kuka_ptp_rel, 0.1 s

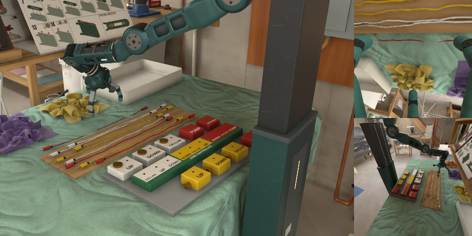R joints -17 56 24 -38 -108 -28, 615 45 942, 23 -27 -93, 65 75 -6, 137, tips 0 -77 153, 66 38 153, -66 38 153. Torso joints 763. Base. Camera -490 1075 1549, 53 -74 -42, -81 -59 2

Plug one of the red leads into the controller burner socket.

PTP_REL {A1 1.16, A2 -1.07, A3 -0.05, A4 -3.61, A5 -0.36, A6 -3.89}
GRIP(119.8)
SET_thumb({thumb_x 0.0, thumb_y 1.3, thumb_z 0.0})
SET_index({index_x -2.9, index_y -1.2, index_z 0.1})
SET_middle({middle_x 2.9, middle_y -1.2, middle_z 0.1})
